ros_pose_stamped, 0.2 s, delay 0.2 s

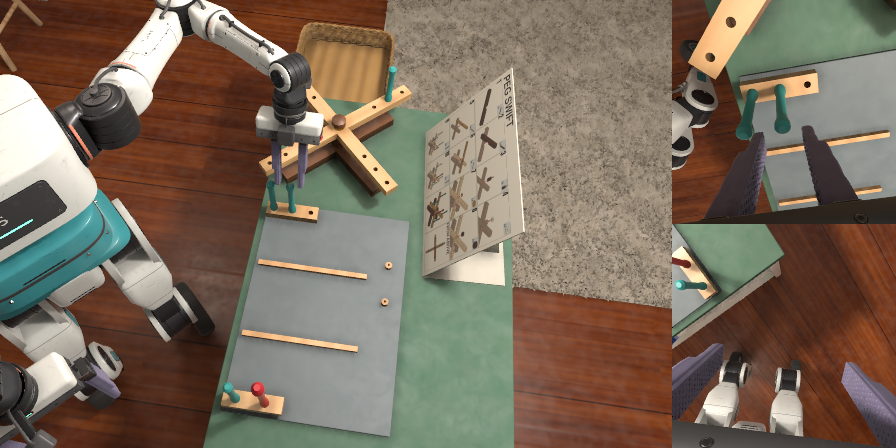R 436 -61 328, 0 0 -100, 0 -100 0, 128. L 212 499 165, 20 -22 -96, 75 66 1, 39. Base. Camera 766 149 1172, -35 31 -88, 63 78 2
right_pose: {position: {x: 0.4362, y: -0.0608, z: 0.3276}, orientation: {x: -1.000, y: 0.000, z: 0.000, w: 0.000}}
right_gripper: {position: 0.1280}
left_pose: {position: {x: 0.2120, y: 0.4985, z: 0.1646}, orientation: {x: 0.406, y: 0.902, z: -0.058, w: 0.137}}
left_gripper: {position: 0.0393}
base: {forward: 0.0000, left: 0.0000, turn_left: 0.000}

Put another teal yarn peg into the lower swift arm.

right_pose: {position: {x: 0.4361, y: -0.0609, z: 0.3277}, orientation: {x: -1.000, y: 0.000, z: 0.000, w: 0.000}}
left_pose: {position: {x: 0.2121, y: 0.4983, z: 0.1427}, orientation: {x: 0.405, y: 0.902, z: -0.059, w: 0.137}}
